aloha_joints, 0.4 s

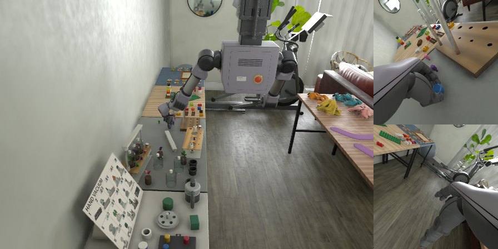R joints 24 -3 76 -3 -62 1, 620 -250 203, 0 0 -100, 100 0 0, 96, tips 15 -12 123, 26 105 124, 5 106 125, -16 106 122, -40 102 103. L joints 10 27 55 54 -38 -42, 464 488 28, 0 0 -100, -99 17 0, 20, tips 15 -27 125, 22 -62 126, 5 -63 125, -11 -40 66, -27 -37 59. Torso joints 688. Base. Camera -1537 257 1092, 89 4 -46, 5 -100 1
[0.179, 0.468, 0.958, 0.946, -0.656, -0.736, 0.21, 0.015, -0.027, 0.125, 0.022, -0.062, 0.126, 0.005, -0.063, 0.125, -0.011, -0.040, 0.066, -0.027, -0.037, 0.059, 0.410, -0.046, 1.323, -0.050, -1.088, 0.013, 1.00, 0.015, -0.012, 0.123, 0.026, 0.105, 0.124, 0.005, 0.106, 0.125, -0.016, 0.106, 0.122, -0.040, 0.102, 0.103, 0.688, 0.000, 0.000, 0.000]

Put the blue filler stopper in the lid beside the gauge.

[-0.035, 0.500, 1.282, 0.900, -0.606, -0.560, 0.03, 0.018, -0.059, 0.112, 0.021, -0.045, 0.120, 0.005, -0.050, 0.119, -0.011, -0.040, 0.060, -0.027, -0.037, 0.056, 0.407, -0.045, 1.327, -0.050, -1.089, 0.013, 1.00, 0.015, -0.012, 0.123, 0.026, 0.105, 0.124, 0.005, 0.106, 0.125, -0.016, 0.106, 0.122, -0.040, 0.102, 0.103, 0.688, 0.000, 0.000, 0.000]
